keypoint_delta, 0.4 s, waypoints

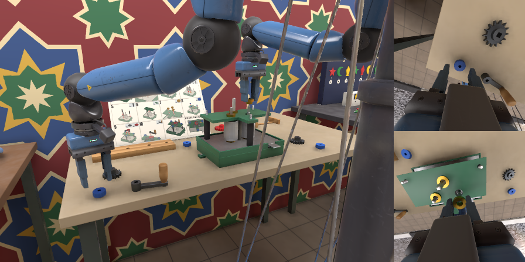R 182 135 847, 0 100 1, 92 0 40, 31. L -260 285 550, 0 100 0, 79 0 61, 47. Base. Camera 337, -1 29 96, 100 2 0

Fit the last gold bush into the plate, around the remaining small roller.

R498510502529499512472500487 L500500500 B500500500
